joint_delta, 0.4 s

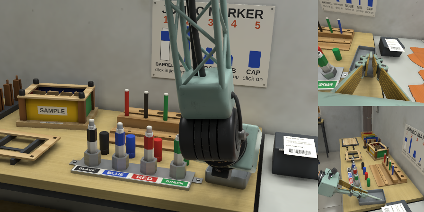R joints 49 54 115 -47 -53 9, 769 -556 71, 86 -11 -49, -13 -99 0, 11. Torso joints 144. Camera -163 -594 508, 92 23 -33, 25 -97 2

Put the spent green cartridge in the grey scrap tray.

R500499500500501501516
